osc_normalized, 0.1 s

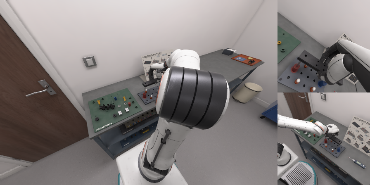R 504 -293 184, 10 -1 -100, 100 2 10, 34, tips 21 39 176, 33 95 178, 9 95 178, -14 61 79, -32 59 72. Base. Head -28 45. Camera 13 117 658, 63 -34 -70, -47 -88 0

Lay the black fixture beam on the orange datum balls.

[0.001, 0.002, -0.018, 0.000, 0.000, 0.000, 0.72, 0.000, 0.000, 0.000, 0.000, 0.000, 0.000, 0.000, 0.000, 0.000, 0.000, 0.000, 0.000, 0.000, 0.000, 0.000, 0.000, 0.000, 0.000, 0.000, 0.000]
